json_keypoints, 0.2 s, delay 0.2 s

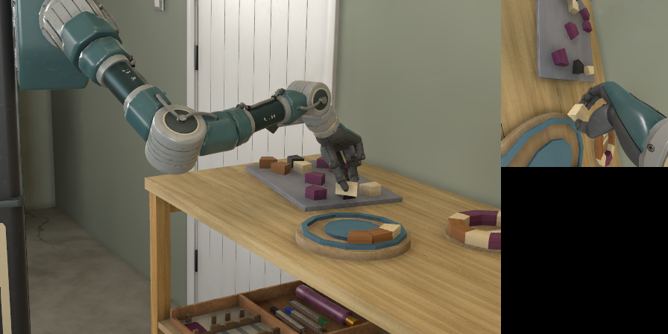R 611 -273 86, 27 -31 -91, 64 76 -7, 27, tips 15 26 124, 24 68 125, 6 68 125, -10 42 56, -22 42 51. Base. Camera -103 -1838 565, 29 92 -25, 95 -30 2
{"arm": {"points": [578.8, -235.5, 195.0, 595.6, -290.7, 87.2, 625.6, -255.0, 83.8], "thumb": [15.2, 26.3, 124.2], "index": [23.8, 68.2, 125.0], "middle": [5.8, 67.9, 125.0], "ring": [-10.4, 42.1, 55.9], "little": [-22.0, 42.3, 50.9]}, "base": [0.0, 0.0, 0.000]}

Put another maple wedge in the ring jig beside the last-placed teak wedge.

{"arm": {"points": [530.7, -321.8, 193.6, 547.0, -375.3, 86.2, 568.8, -351.8, 82.6], "thumb": [17.0, 45.1, 118.4], "index": [22.6, 58.1, 122.3], "middle": [5.5, 57.7, 121.3], "ring": [-10.6, 42.3, 55.8], "little": [-21.3, 41.5, 51.4]}, "base": [-0.1, -0.2, 0.000]}
